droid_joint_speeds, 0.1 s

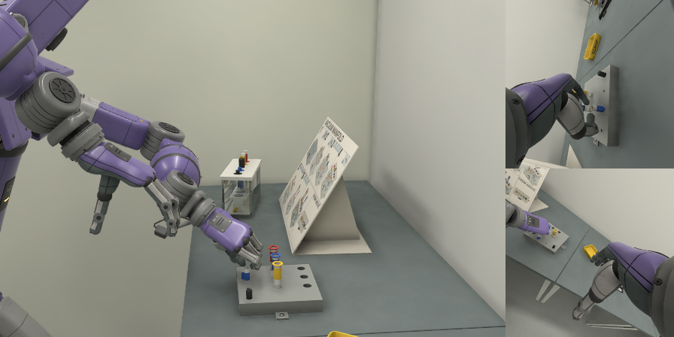R joints 37 147 -29 143 71 -13 68, 362 -323 240, 0 0 -100, 100 0 0, 96, tips 15 -12 123, 21 106 124, 4 106 125, -13 107 122. L joints 92 14 -93 97 11 -65 38, 553 -87 50, 51 23 -83, -59 79 -14, 11, tips 17 -29 106, 17 -65 108, 7 -43 74, -10 -40 66. Torso joints 418. Base. Camera 504 -1114 537, 5 96 -26, 100 -6 -2

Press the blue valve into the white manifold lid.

[0.00, 0.00, -0.01, -0.01, 0.00, 0.01, -0.01, 0.00, 0.000, 0.000, 0.000, 0.000, 0.000, 0.000, 0.000, 0.000, 0.000, 0.000, 0.000, 0.000, -0.10, -0.05, -0.03, -0.15, -0.12, 0.09, 0.03, 0.89, 0.000, 0.000, 0.000, 0.000, 0.000, 0.000, 0.000, 0.000, 0.000, 0.000, 0.000, 0.000, 0.000, 0.000, 0.000, 0.00]
